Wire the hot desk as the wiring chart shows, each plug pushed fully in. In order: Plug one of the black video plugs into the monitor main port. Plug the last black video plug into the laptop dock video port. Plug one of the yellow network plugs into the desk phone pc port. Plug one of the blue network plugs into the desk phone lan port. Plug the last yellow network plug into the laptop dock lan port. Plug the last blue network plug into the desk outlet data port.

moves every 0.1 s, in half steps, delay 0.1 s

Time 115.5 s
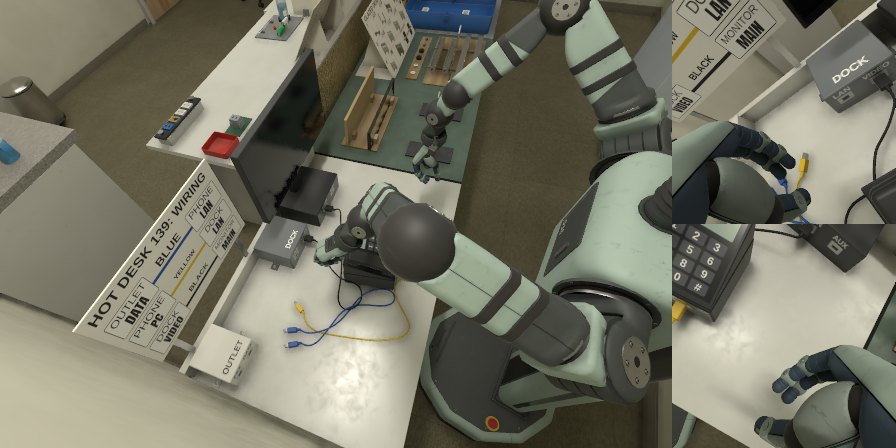C557 R555688405546580462429559539024t512527605i518564605m504564605r492528556e597580408 L485685344512599502599488502021t513470603i518436605m504436605r492472556e519586297

R508488510506468516500 L503500499
R507490507506468516500
R505492503506470516500e519498511
R503496499503476514500 L501498498
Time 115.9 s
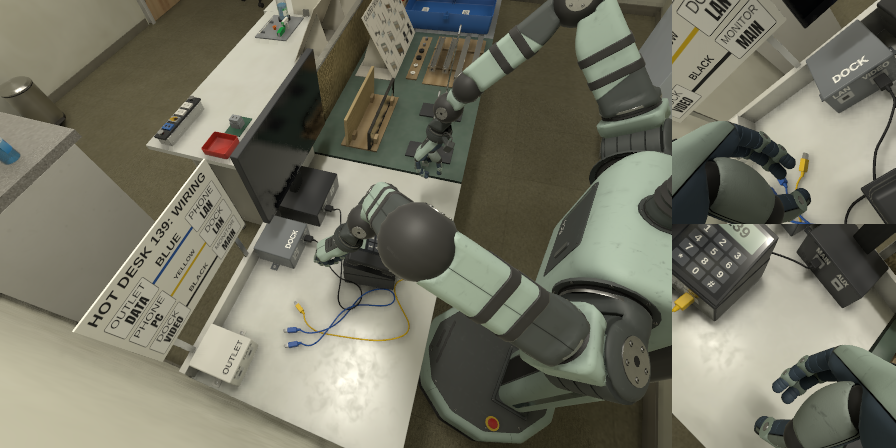C557 R556686408544586476417550525024t512527605i518564605m504564605r492528556e602577408 L485685344512599502599488501021t513470603i518436605m504436605r492472556e519586297

R503498499503482509500
R503498499501490506500
hold
hold
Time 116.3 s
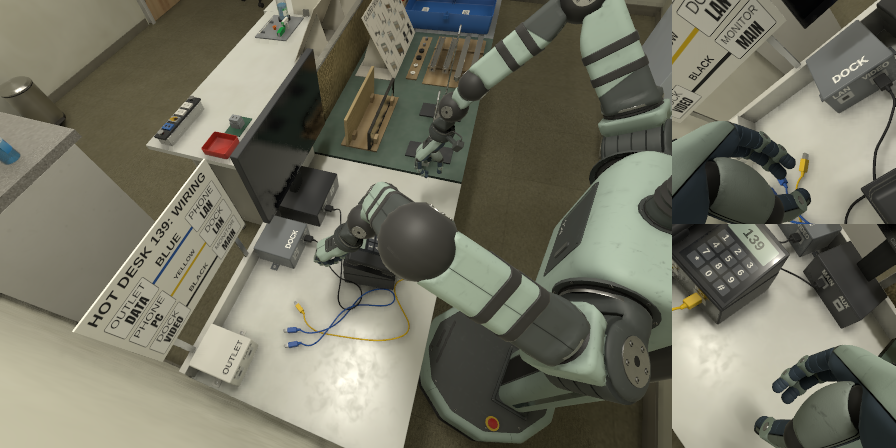C557 R556685409540590483410542513024t512527605i518564605m504564605r492528556e605576410 L485685344512599502599488501021t513470603i518436605m504436605r492472556e519586297

R501498498
R501488498e494492498 L502488497e498494503
R501472498e494476498 L502472497e498478503
R502460497e496464499 L501458498500500500500e498464503
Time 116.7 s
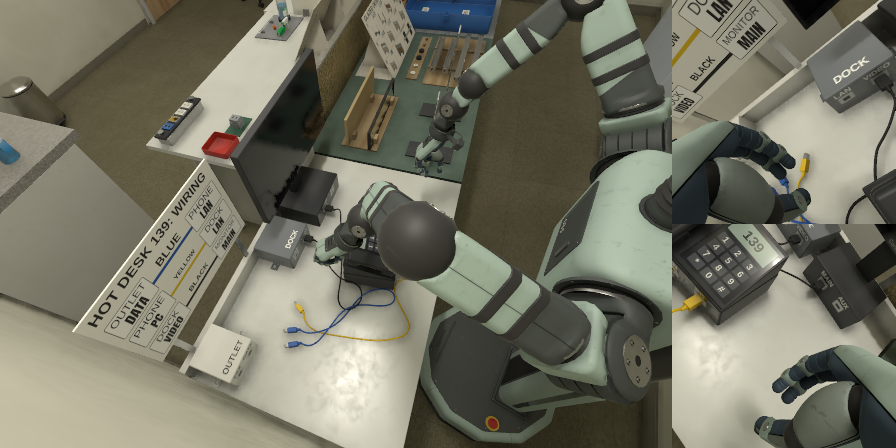C557 R556684409540590483410542513024t512527605i518564605m504564605r492528556e605575410 L485683344512599502599488501021t513470603i518436605m504436605r492472556e519585297

R502458497e494462501 L501458498e499462504
R501464498e494468501 L503464499e498468503
R501480498e494484501 L503480499e498484503
Re496498502 L501494498
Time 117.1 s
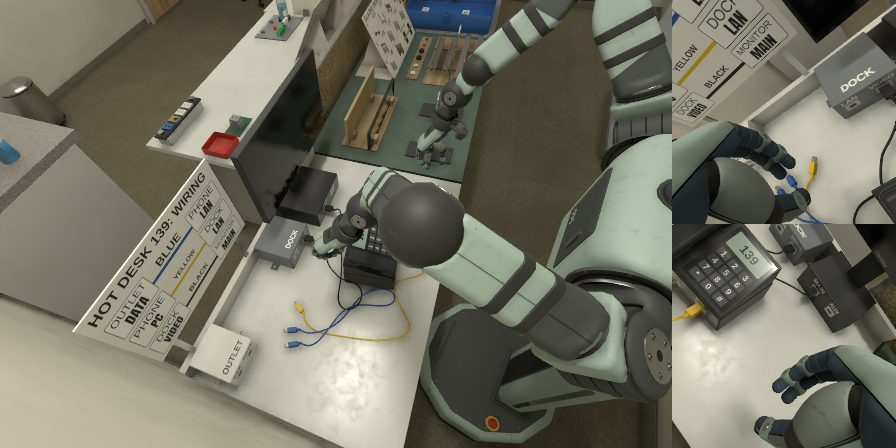C557 R556676409540590483410542513024t512527605i518564605m504564605r492528556e605567409 L486676344512599502599488501021t513470603i518436605m504436605r492472556e519577297

hold
hold
hold
hold
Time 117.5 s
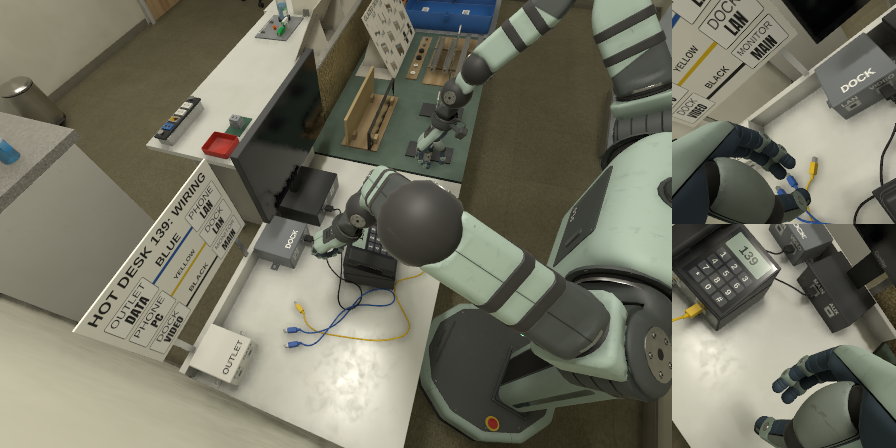C557 R556676409540590483410543513024t512527605i518564605m504564605r492528556e605566410 L485675344512599502599488501021t513470603i518436605m504436605r492472556e519576297

B504500499
B514500497
B526500495
B535500494
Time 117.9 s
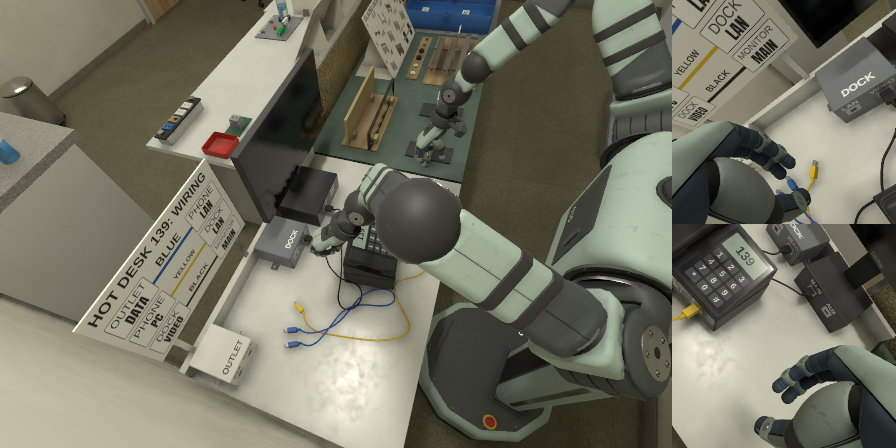C557 R554675410540590483410542514024t512527605i518564605m504564605r492528556e603566411 L484674346512599502599488501021t513470603i518436605m504436605r492472556e517577299

B540500494
B538500494
B531500494
R512492493502500501500 B520500496
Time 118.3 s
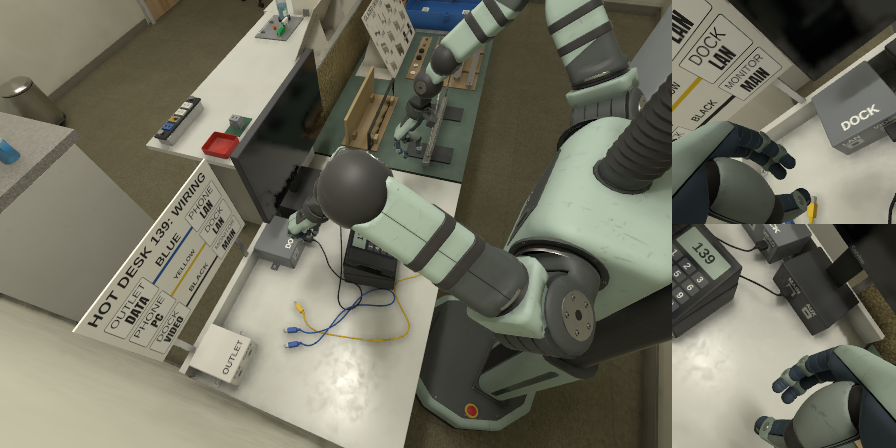C557 R541676421540590482411543515024t512527605i518564605m504564605r492528556e591567420 L470676357513599501599487499021t513470603i518436605m504436605r492472556e504577309

B508500499
hold
R504498493
hold
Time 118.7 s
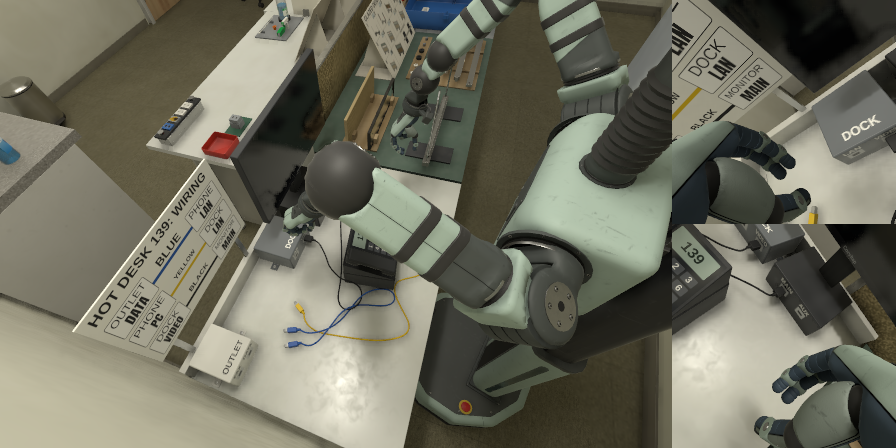C557 R540675423539590482411542516024t512527605i518564605m504564605r492528556e588566423 L468675360512599502599488499021t513470603i518436605m504436605r492472556e500576312

hold
hold
hold
hold
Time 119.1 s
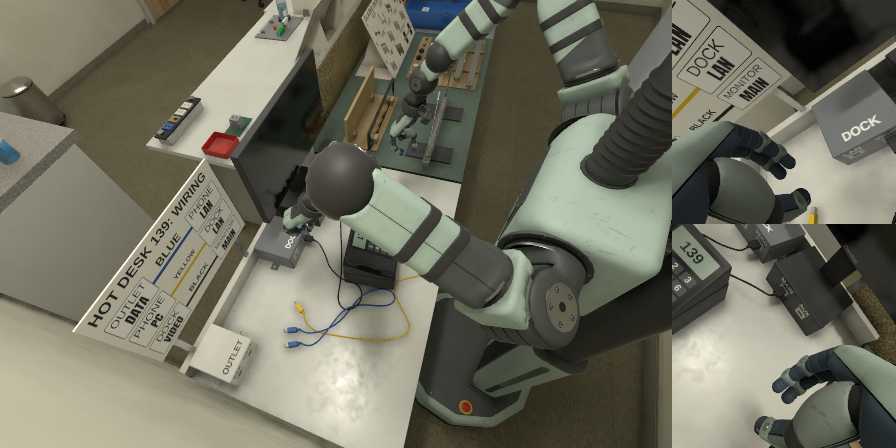C557 R539676423540590482411543516024t512527605i518564605m504564605r492528556e588567423 L467675360512599501599488499021t513470603i518436605m504436605r492472556e499577313

L504496493
L502500482502492501500
L500502468502482504500
L499506451502472504500
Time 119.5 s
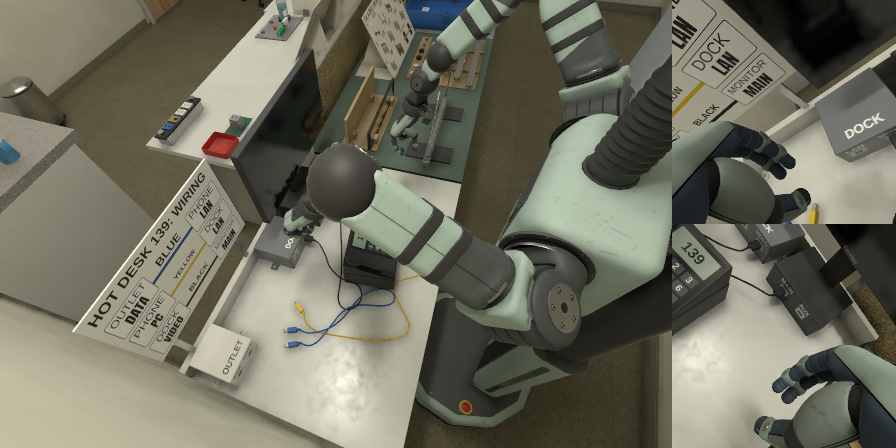C557 R539676423540590482411542516024t512527605i518564605m504564605r492528556e588566423 L467675358512599503599488503021t513470603i518436605m504436605r492472556e499576312

L500508442504466505500
L502512436503466507500
L503516435503466507500
L502522436503464507500
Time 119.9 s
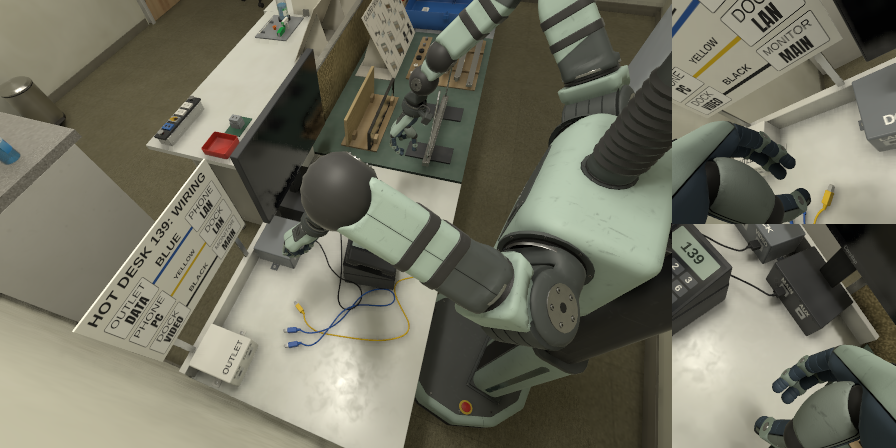C557 R539676423540590482411543516024t512527605i518564605m504564605r492528556e588566423 L467678346506600507596492526021t513470603i518436605m504436605r492472556e498576309

L500526440501464506500
L499532441500464507500
L500534442500464507500
R501500498 L499538444500466507500
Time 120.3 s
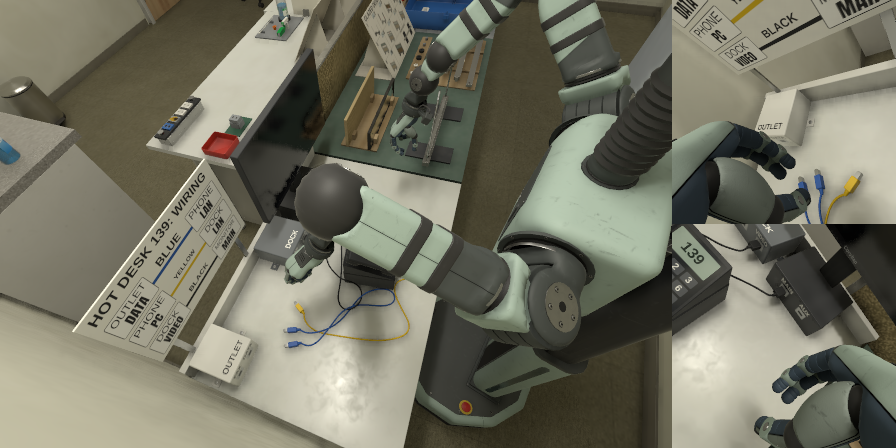C557 R539676423540590482411543516024t512527605i518564605m504564605r492528556e588566423 L466684333499600509586496551021t513470603i518436605m504436605r492472556e496580308

L498540446500466507500
L499544448500464507500
L496546452500464507500
L496550456498466506500
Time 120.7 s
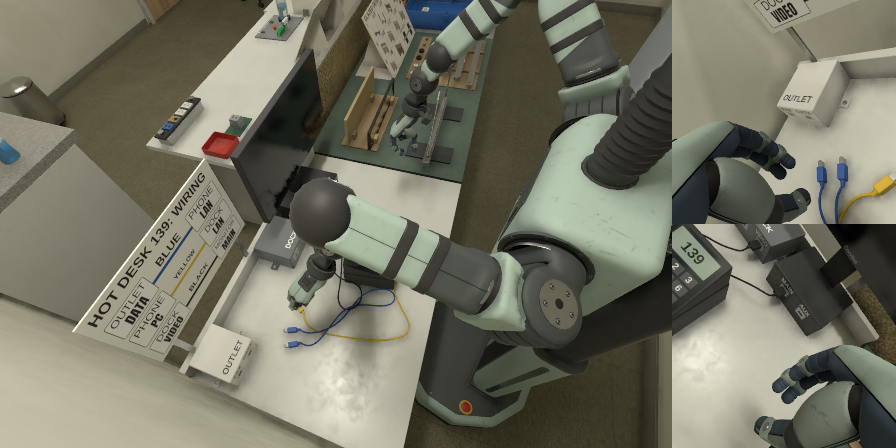C557 R539676423540590482411543516024t512527605i518564605m504564605r492528556e588566423 L465693322492599508570500572021t513470603i518436605m504436605r492472556e492587310

L496550459497466508500
L496550463497464508500
L494552467498464506500
L490552472498466506500
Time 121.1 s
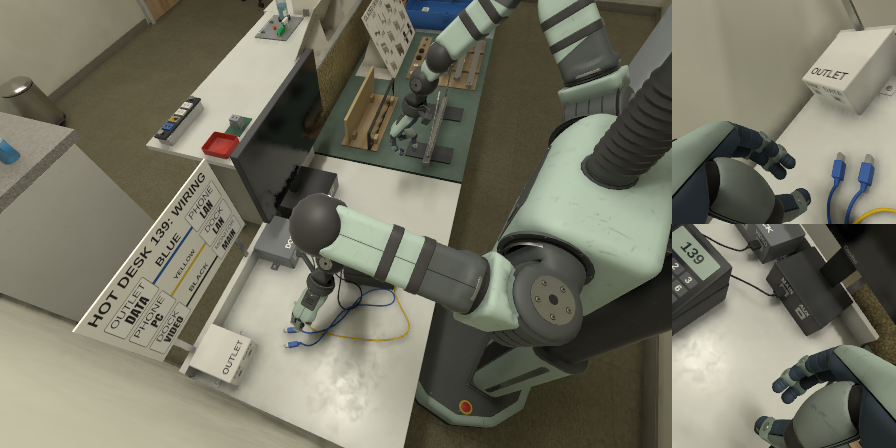C557 R539676423540590482411543516024t512527605i518564605m504564605r492528556e588566423 L464704314485599503548504588021t513470603i518436605m504436605r492472556e489599312

L488550475497466508500
L487548479496464507500
L485546483496464507500
L483542486497466505500
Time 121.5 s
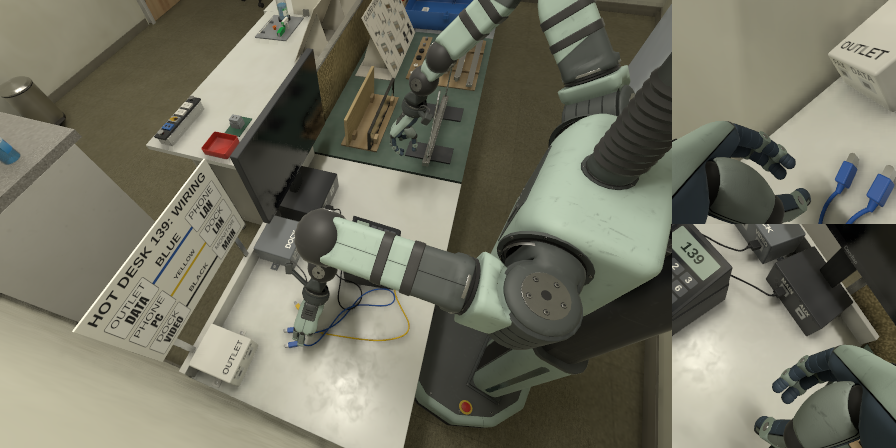C557 R539676423540590482411543516024t512527605i518564605m504564605r492528556e588566423 L461716309481598496523508597021t513470603i518436605m504436605r492472556e488612315

L482536488495468504500e514560526
L483528493495474504500e519548525
L487518498498480503500
hold
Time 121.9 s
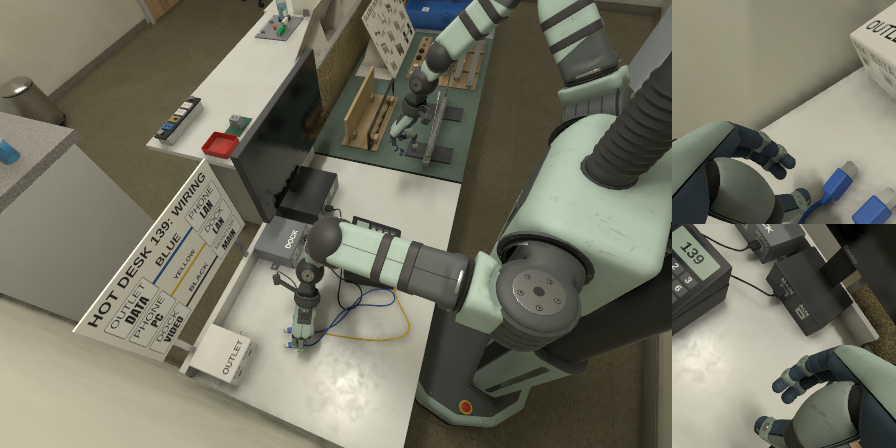C557 R539676423540590482411543516024t512527605i518564605m504564605r492528556e588566423 L457723307480597489501512599021t513470603i518436605m504436605r492472556e491624320

L499500497
hold
hold
L489506495500490500500
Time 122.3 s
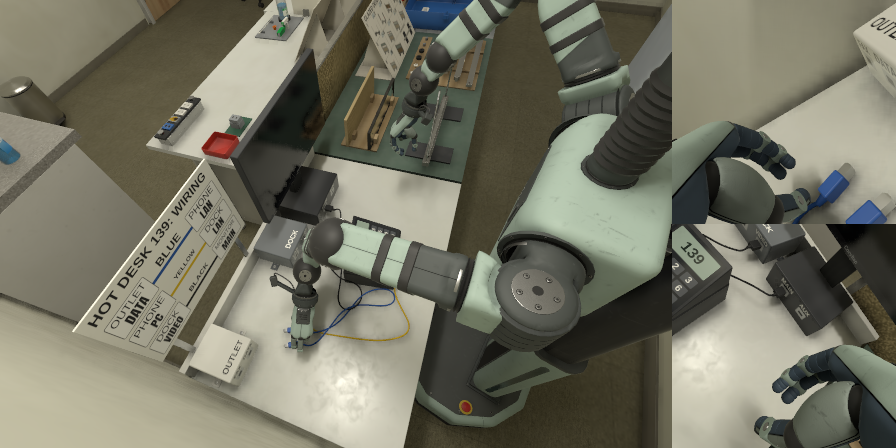C557 R539676423540590482411543516024t512527605i518564605m504564605r492528556e588566423 L456724306480597488498512599021t513470603i518436605m504436605r492472556e491626320

L477516492499480502500
L481532492499480502500
L489542495500484500500
L497538498500490500500
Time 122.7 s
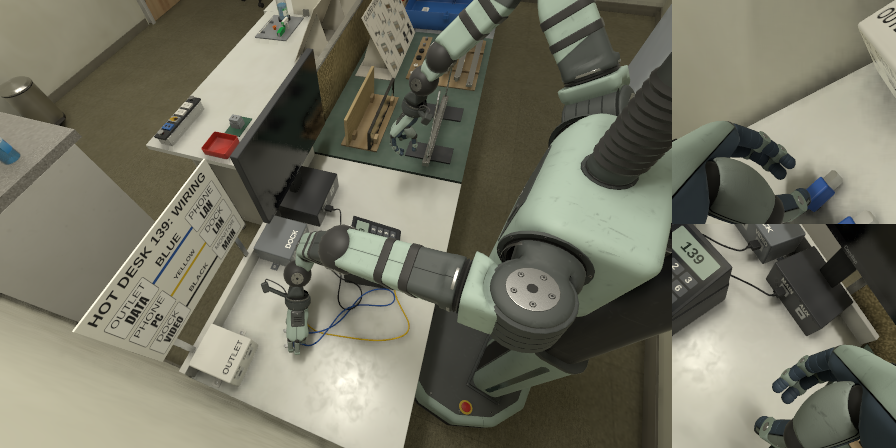C557 R539676423540590482411543516024t512527605i518564605m504564605r492528556e588566423 L452729305481597485486513598021t513470603i518436605m504436605r492472556e494635322

L500528500
L503514499502500501500
hold
hold
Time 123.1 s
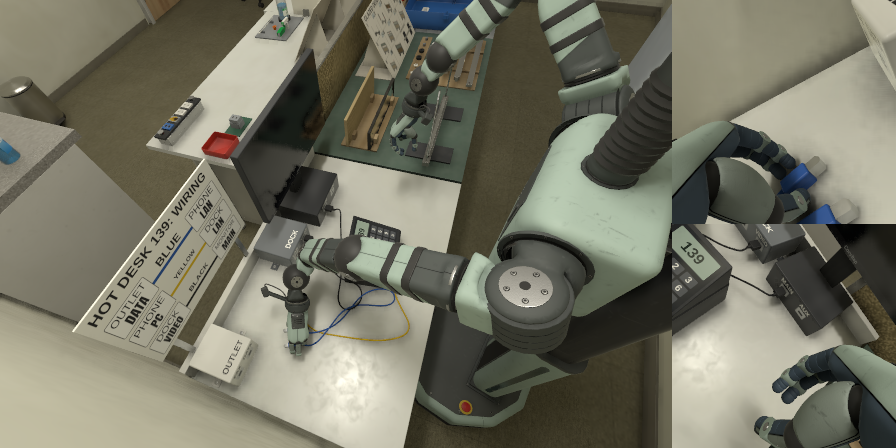C557 R539676423540590482411543516024t512527605i518564605m504564605r492528556e588566423 L452734305482597484483512598021t513470603i518436605m504436605r492472556e500647323

hold
Lt499496500i500506500m500506500
Lt501489498i501507501m499509501
Li501509500m499509501
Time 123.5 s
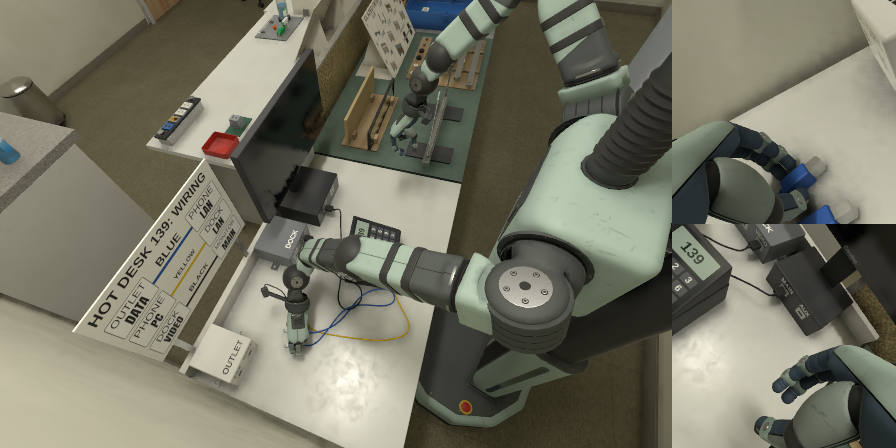C557 R539676423540590482411543516024t512527605i518564605m504564605r492528556e588566423 L451734305481597485483512598017t512468603i518439605m504439606r492472556e500646323

Li500511499m500510500
Lt502490497i500512497m500511498
Lt503486496i500513497m500512498
Lt503484495i499514496m500510498
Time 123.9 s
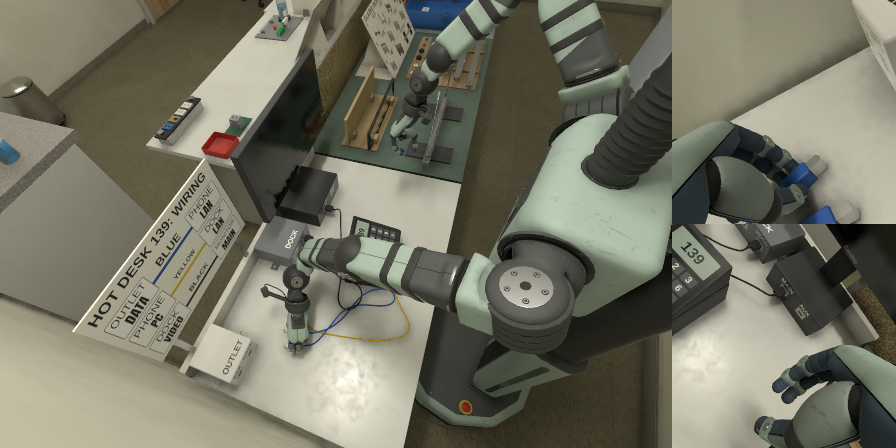C557 R539676423540590482411543516024t512527605i518564605m504564605r492528556e588566423 L452734305481597485483512598008t513466604i519444606m503446607r492472556e500646323

Li499515495m501508497
Lt502483493m501508497
Lt501483493i499514495
hold
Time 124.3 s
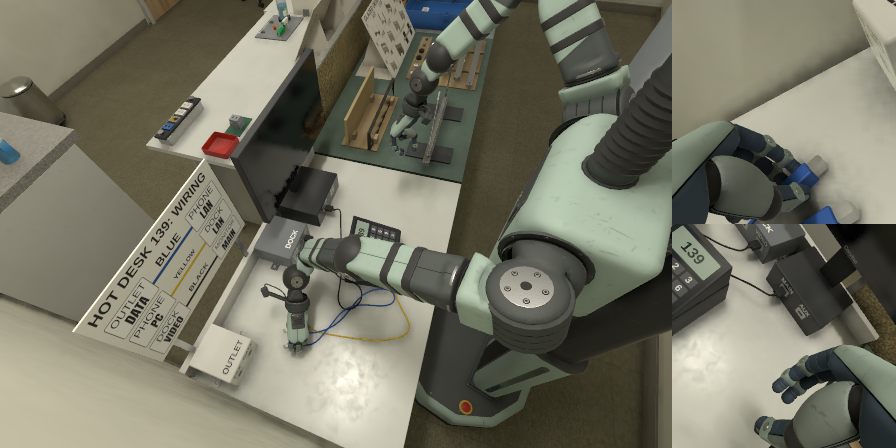C557 R539676423540590482411543516024t512527605i518564605m504564605r492528556e588566423 L452734305481597485483512598008t514467605i520446606m503447608r492472556e500646323

hold
L516484498506496494500
L529468500512490489500
L543452505520488482500
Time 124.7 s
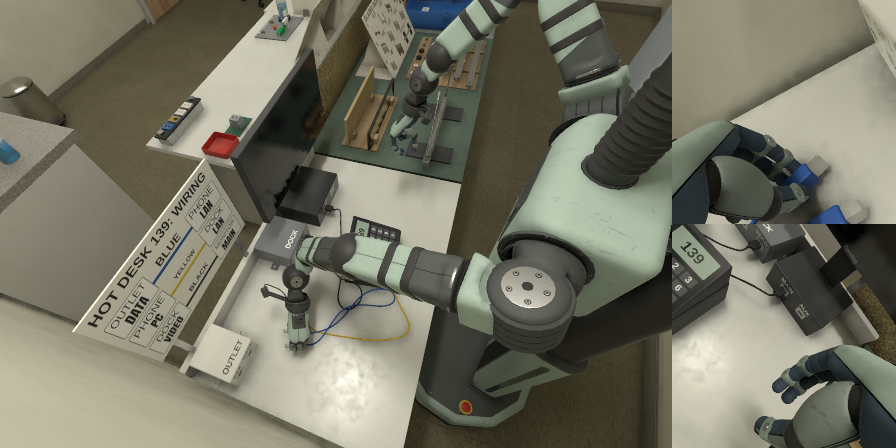C557 R539676423540590482411543516024t512527605i518564605m504564605r492528556e588567423 L453732306484598487481510598008t514467605i520446606m503447608r492472556e498643322

R502498497500498500500 L558442508523488477500e451394448
R502498497502490501500 L572438508526496476500e455392441
R501498496502482504500 L584446504524506475500
R495500489503474507500 L590460503522518479500
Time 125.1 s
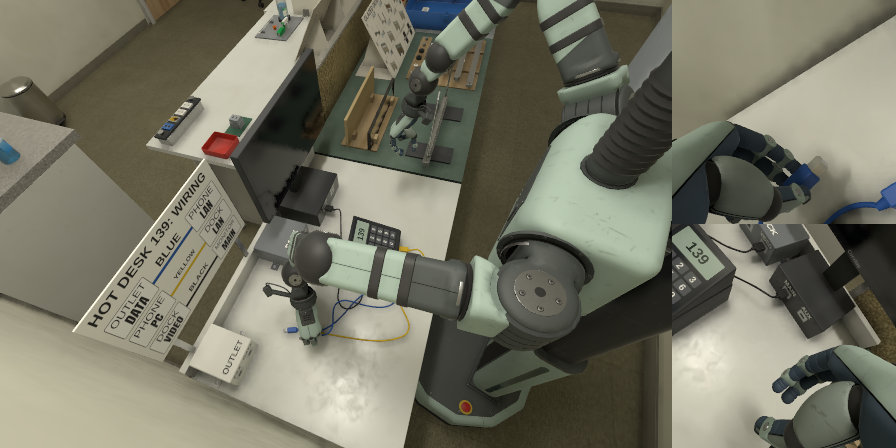C557 R539676423540590484410542512024t512527605i518564605m504564605r492528556e587566423 L467721308500600504478497597008t514467605i520446606m503447608r492472556e487621311

R487504484503468509500 L591476501520524482500
R476508474503464509500 L597486500523526484500
R469510467503464507500 L598492501526522486500
R460512459503464507500 L597498503531514490500
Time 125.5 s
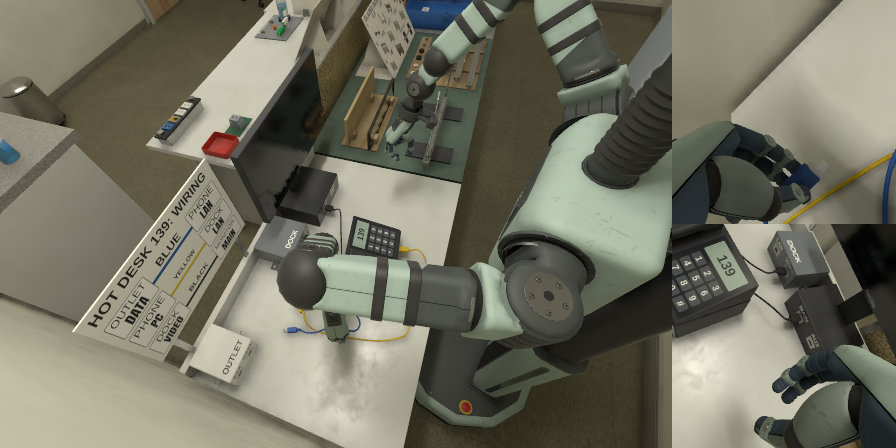C557 R535677419537593496407536490024t512527605i518564605m504564605r492528556e585567422 L487716309514597519493482598008t514467605i520446606m503447608r492472556e484609297

R450514452502464508500 L594502503534508492500
R445518446500464510500 L591502508537504491500
R439520440500464510500 L585504514539502492500
R434522436499464509500 L579506519539502492500
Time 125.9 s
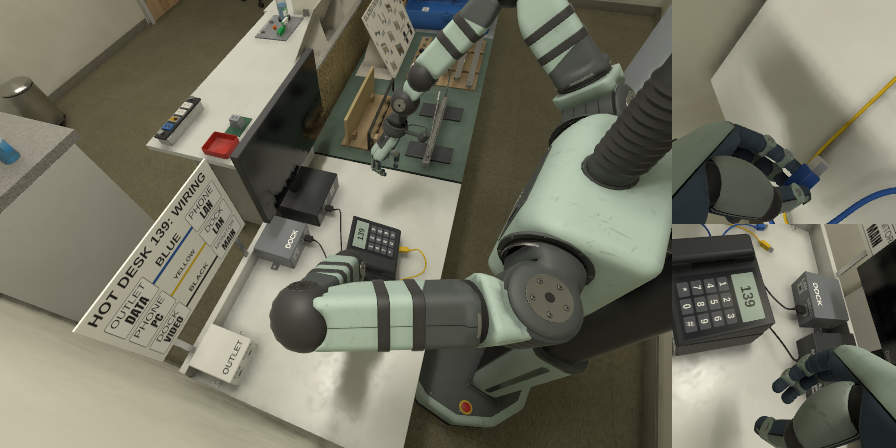C557 R523681409531595506411531466024t512527605i518564605m504564605r492528556e576571418 L507716312521588542497458591008t514467605i520446606m503447608r492472556e483608284

R429524433499464509500 L575506522536506493500
R429524433499464509500 L569506527533512494500
R429526433499464509500 L564508534533516494500
R432528437498464511500 L556508538532520492500
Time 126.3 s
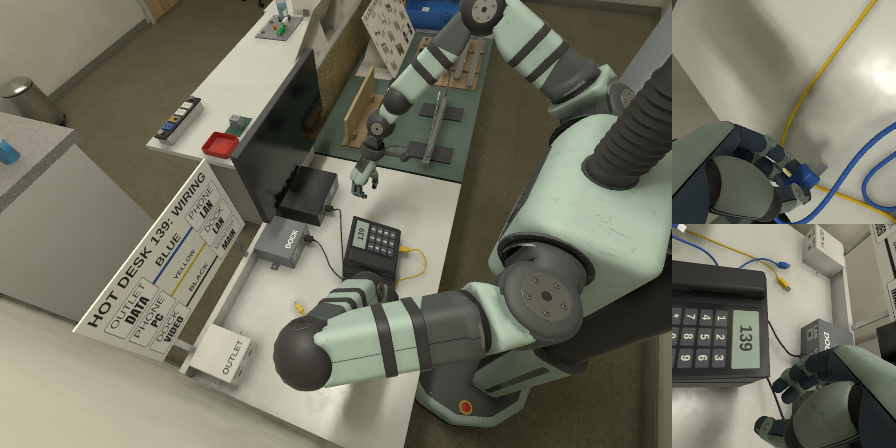C557 R508686394523597512422526443024t512527605i518564605m504564605r492528556e563578411 L522717318528573562500435576008t514467605i520446606m503447608r492472556e484614273

R435530439496464509500 L554508541531522494500
R442532444496464509500 L552508547532520495500e503540495
R447532450496464509500 L553510553533516498500e505552496
R458532459497466508500 L550510551533504501500e508554496
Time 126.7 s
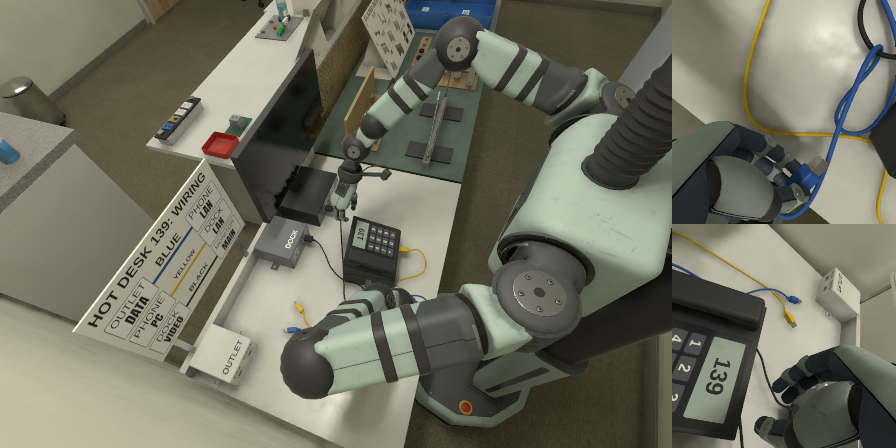C557 R494693381513598515439519423024t512527605i518564605m504564605r492528556e553590403 L533719328541556572507419558008t514467605i520446606m503447608r492472556e485622272

R466536465496466507500 L548508547534492504500e513560487
R475538473494464508500 L539504539530480506500e520562477
R483542482493464507500 L533504530525472505500e526566472
R492538490494468506500 L528502523521468505500e531566472
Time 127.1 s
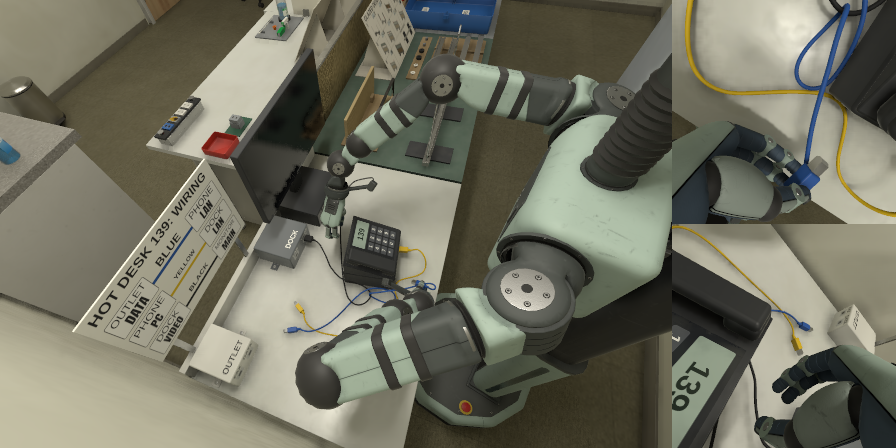C557 R486702374504599513461514409024t512527605i518564605m504564605r492528556e547604399 L542720338533539586506408539008t514467605i520446605m503447608r492472556e488635270

R499536497497476505500 L524502521520466506500
R508530498498486503500 L521502519518466505500
R519524496 L520502516515466506500
R523514498 L519502515515464506500
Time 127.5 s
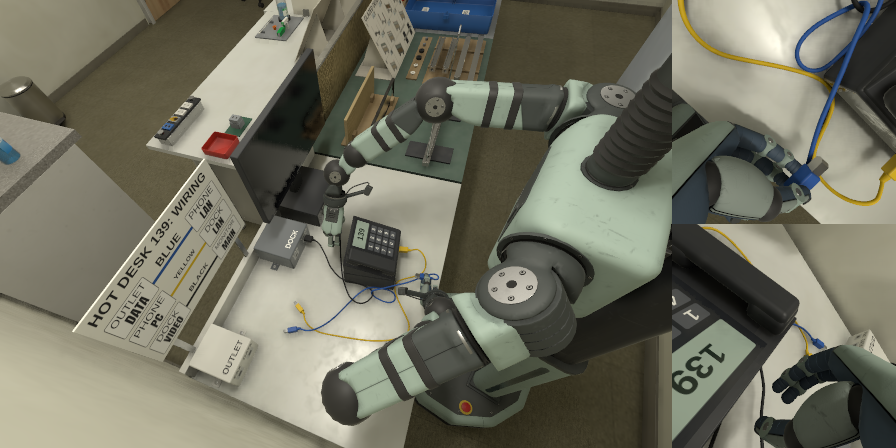C557 R485709372500599510475510404024t512527605i518564605m504564605r492528556e546615397 L546720343510527596502404527008t514467605i520446605m503447608r492472556e495650265

R523504498 L520502516515464506500
R521500497 L520502516515464506500e583586503
R519498496 L519500515514464505500e588578502
L514500512511470502500e580558496
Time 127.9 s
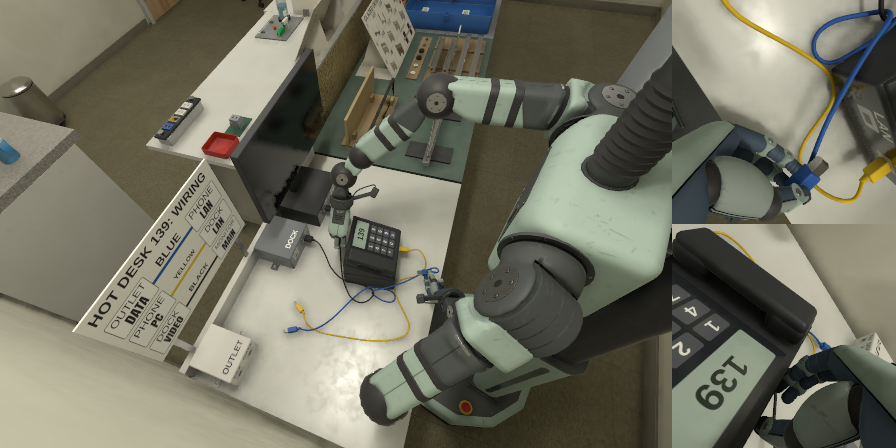C557 R490711372500599510475510404024t512527605i518564605m504564605r492528556e546614398 L548720346484517597500401517008t514467605i520446605m503446608r492472556e510669265

L512500511508478503500e565538493
Ri500501500 L508500506505488503500e539520495
hold
Ri500502500
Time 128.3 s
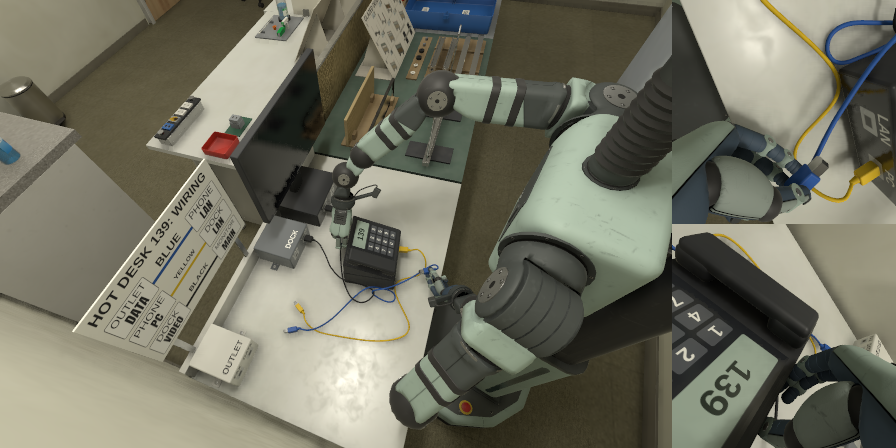C557 R490710372500599510475510404024t512527605i517564605m504564605r492528556e546613399 L549720348471512595499401513008t514467605i520447605m503446608r492472556e524677264

hold
Ri501501500
Ri501500500
R504498501i501498500 L505498503
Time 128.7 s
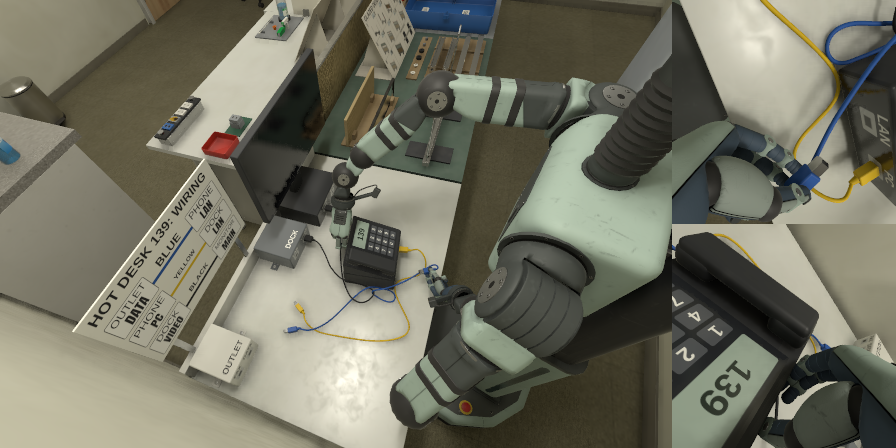C557 R490710372500599510475510404025t512527605i518565605m504564605r492528556e546613399 L549720348470512595499401513008t514467605i520447605m503446608r492472556e524678264

L506498506
Ri500497501
R506498502i499497501
L503500499
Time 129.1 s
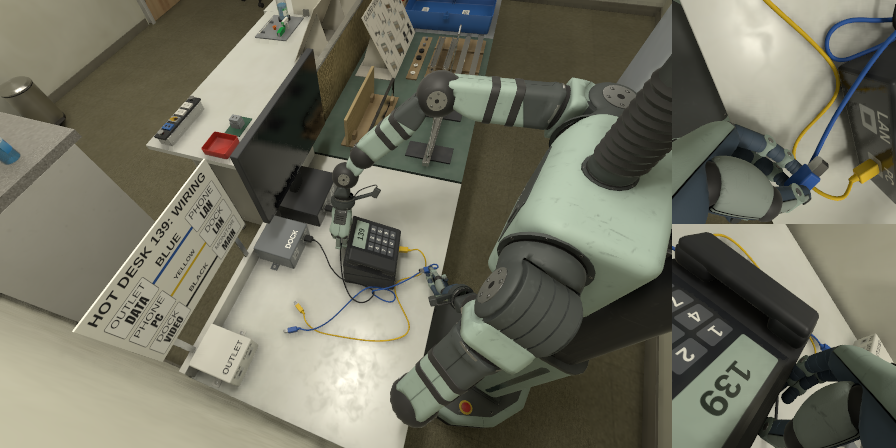C557 R490710372500599510475510404024t512527605i518564606m504564605r492528556e546612399 L550720348471512595499401512008t514467605i520447605m503446608r492472556e524678265

Ri499498499
R504498501i500501498 L496502502503504499500
R508498498i501505498 L481510504507514500500
R510498500i502506498 L469518503511524502500
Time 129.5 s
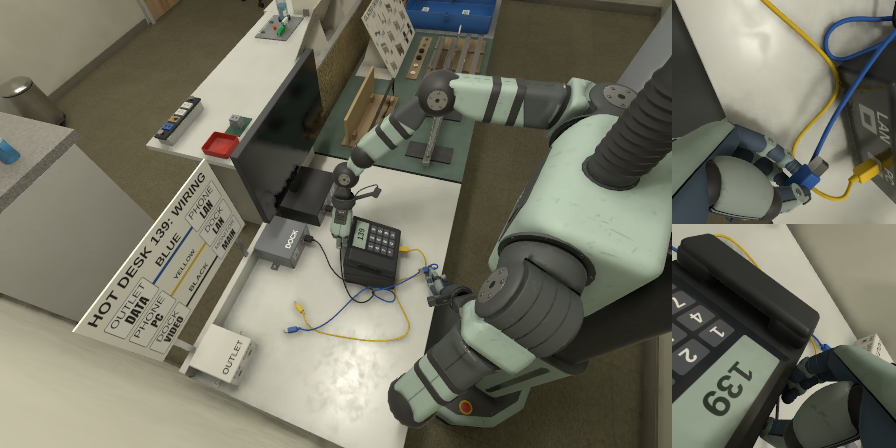C557 R491710372500599510475510404023t512527605i517562605m504564605r492528556e546612399 L549721349473511596499401511008t514467605i520447605m503446608r492472556e523677264

Ri504507500 L466520501511526502500
Rt501499500i505505501 L468520500511526502500
Ri504500502 L467520502511528502500
Ri502495502 L467516502509524501500
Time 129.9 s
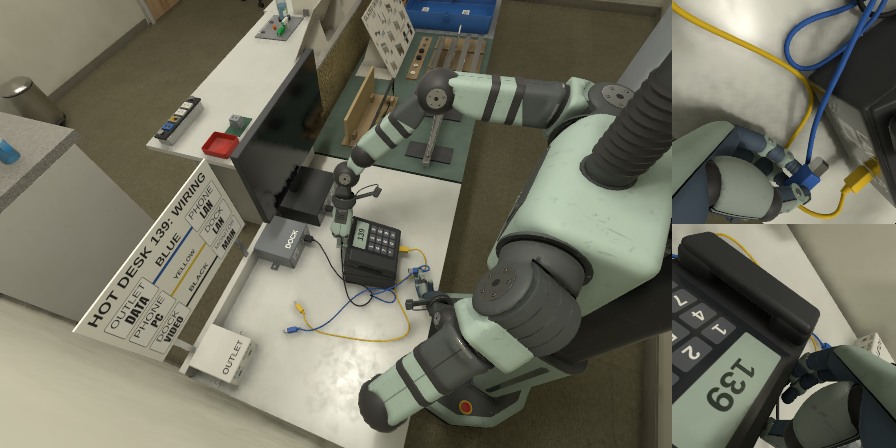C557 R491710372500599511474510404027t513526605i519568605m504564605r492528556e547611399 L541725349492502600503400502008t513467605i520447605m503446608r492472556e510667262

R508498496i501493502 L472510503507516500500
Ri499491501 L481506504504508501500
Ri498490499
Ri497493498 Lt502482493
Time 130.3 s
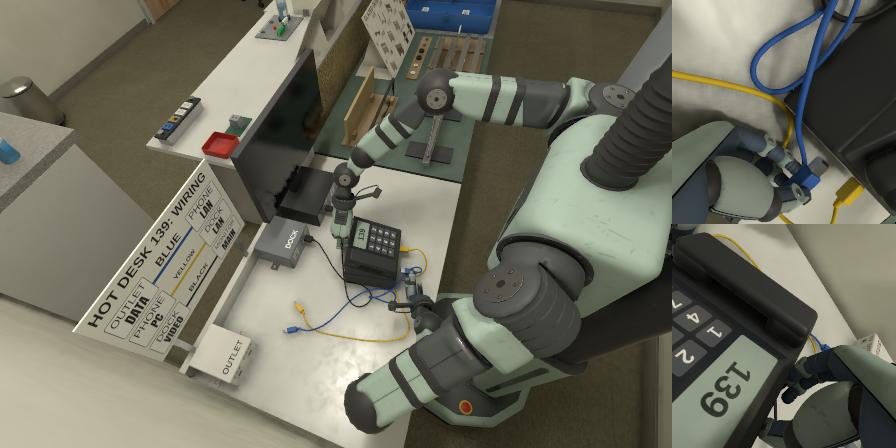C557 R491710371500599510474510404024t513526605i518563607m504564605r492528556e547611399 L536727350502497600503400497008t513468605i520447605m503447608r492472556e504661262

Ri498501498 L502500501499500502500
Ri499507498
Ri502507499
Ri504509499 L499500502
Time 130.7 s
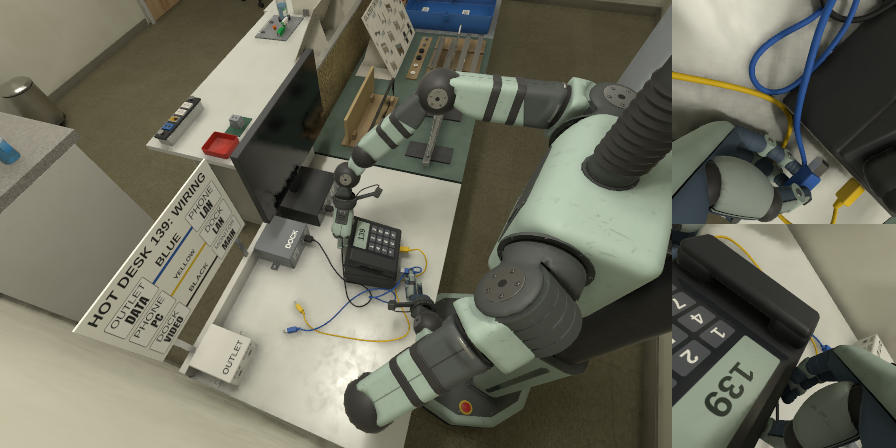C557 R492710372500599510475510404024t513526604i516563604m504564605r492528556e547611399 L536727350502498600503400498008t514468605i520447605m503447608r492472556e504661262

Ri506509500 L493500503501502503500t501482493
Ri506506501 L489500502
Ri505499502 L489502502502500501500
Ri502493502 L492502502
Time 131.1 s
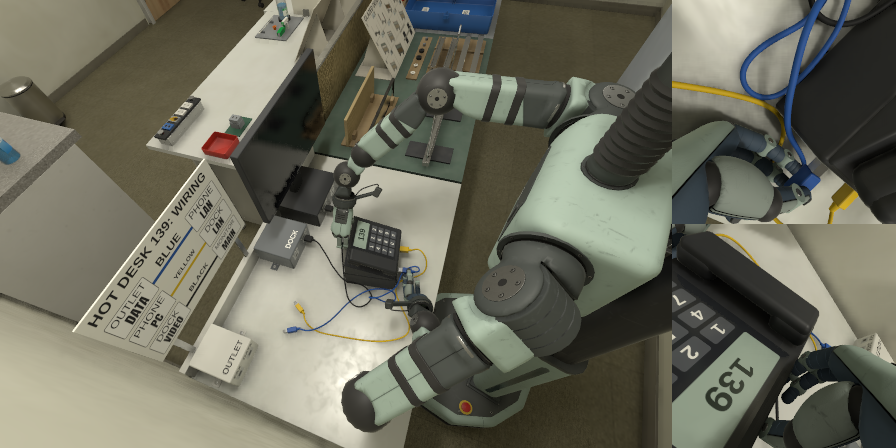C557 R491710372500599510474510404028t513526604i520570605m504564605r492528556e547611399 L534727350503498600503400498008t514468605i520447605m503447608r492472556e503660263

Ri499493502 L492500502
Ri497491500 L492500502501500503500t503481493
hold
Ri499493500 L494500501
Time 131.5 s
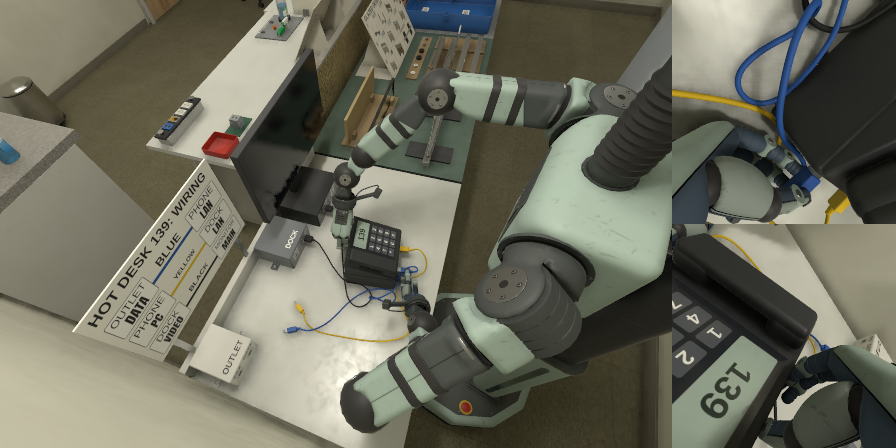C557 R491710371500599510474510404025t513526604i518563606m504564605r492528556e547611399 L533727350503497600503400497008t513468605i520447605m503448608r492472556e502659263

Rt499500500i499495500
Ri500496500
Rt499501500 L496500502500498500500
Rt500501500 L493498503498498492500
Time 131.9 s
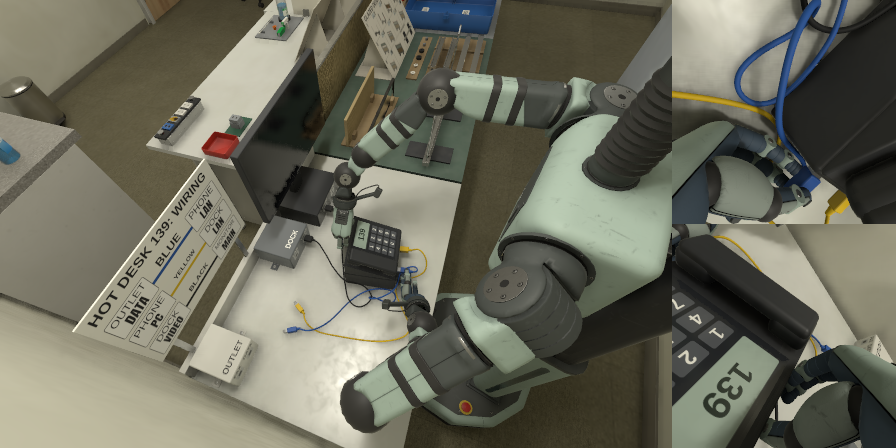C557 R491710371500599510475510404023t512526604i516560607m504564605r492528556e547611399 L533727350503498600502400498008t513468605i520448605m503448608r492472556e502659263

Rt501500500 L493496503498496492500
L498498506501488503500
L501500506504488512500t504481493
L499502502503500517500
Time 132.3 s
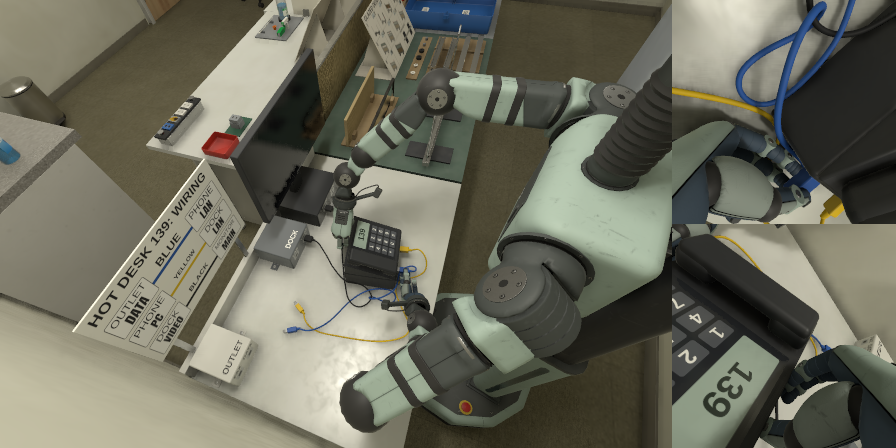C557 R491710371500599510475510404022t512527604i516559606m504564605r492528556e547611399 L532727351499498600500400498008t513468605i520448605m503447608r492472556e502659263

L496502499502512511500
L494500498501518503500
L494500498499512494500t502480493
L497498501497498493500t501480493
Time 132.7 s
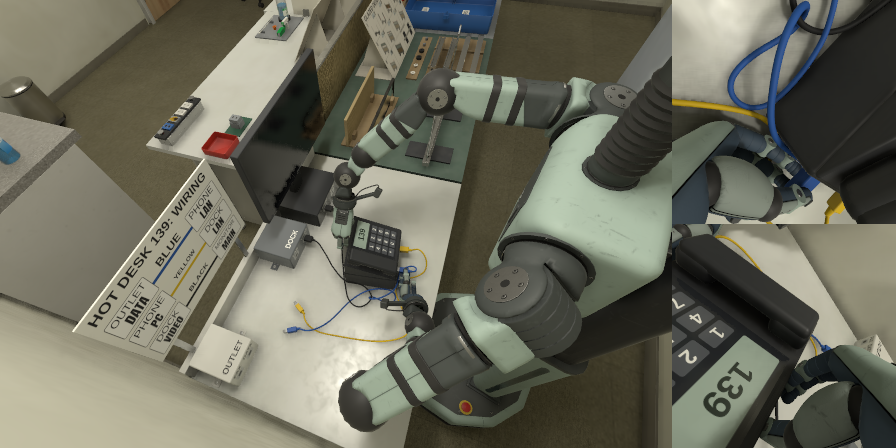C557 R491710371500599510475510404022t512527604i516559606m504564605r492528556e547612399 L532727350507497600504400497008t513469606i520448605m503448608r492472556e501658263

L501498503498488496500
hold
hold
L493498503502500501500
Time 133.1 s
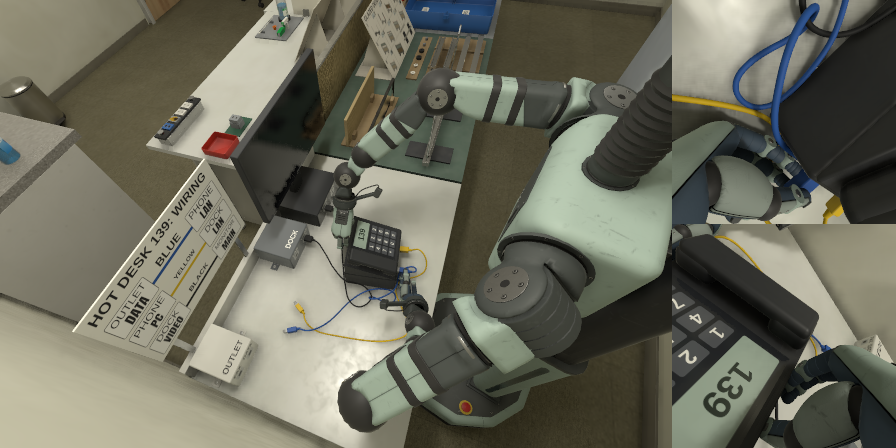C557 R491710371500599510475510404022t512527604i516559606m504564605r492528556e547611399 L532727350503498600501400498008t512469606i520448605m503447608r492472556e501658263

L487498505
L483498508502496504500
Rt501499500 L482498509503492507500
L481500507502498508500
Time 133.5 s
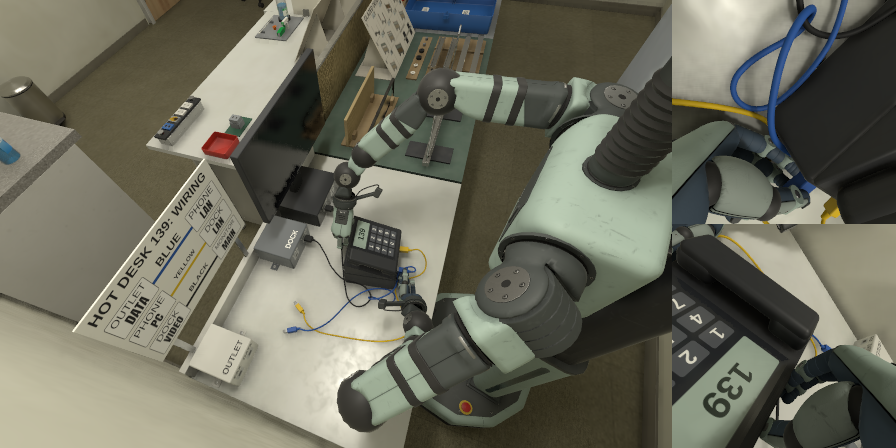C557 R491710372500599510474510404022t512526604i516559606m504564605r492528556e547611399 L531727351503498600501400498008t511469606i520448605m502447608r492472556e501657263

Rt501501500 L479502503503506509500e496494495
Rt502502499 L478498500501510503500t506481493
Rt502503499 L478494500499508494500
Rt502504499 L481492504498500489500t507481493
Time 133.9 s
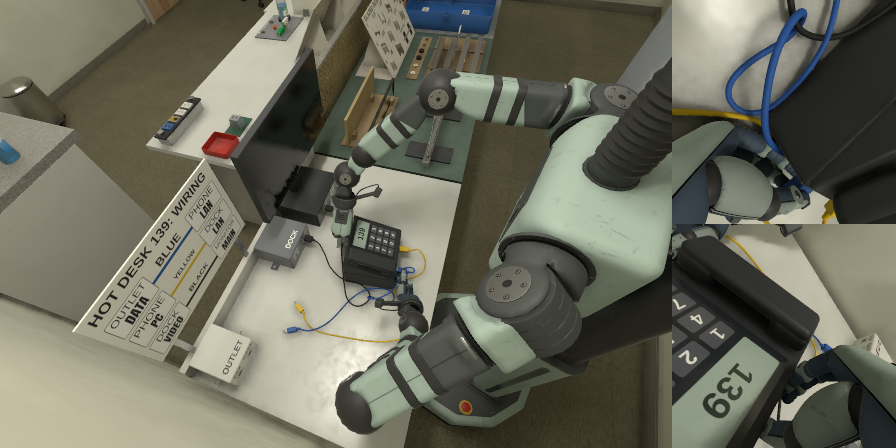C557 R491710372500599510474510404021t513527604i516558606m504564605r492528556e547612399 L530727350509498600501400498008t511469606i520448605m502448608r492472556e500656262

Rt501504499 L487490508498490492500t508481493
L492492512500482500500t510481494m501508497
L493496514503480507500t510482494
L492500512504488512500
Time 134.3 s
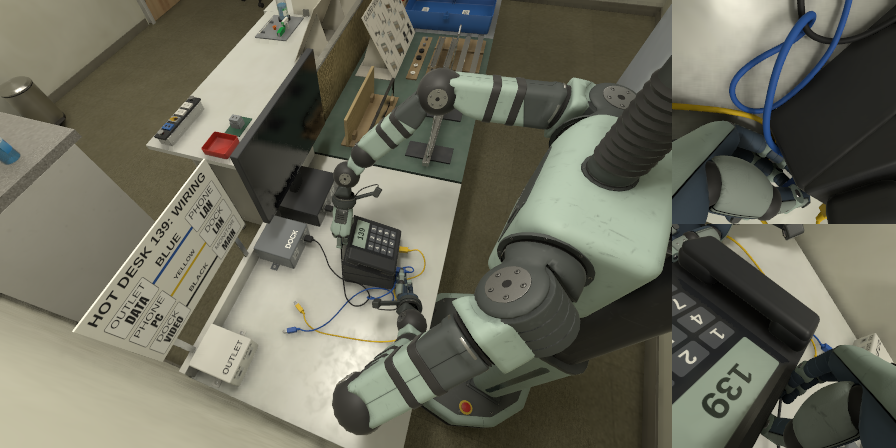C557 R491710372500599510474510404018t513530603i516557606m504564605r492528556e547612399 L529727351503500600495400500008t512468606i520448605m503447608r492472556e499655262

L489502509505498518500
L488500507504506512500
L488498504502508504500
R504500498 L496498502502502501500t504480493
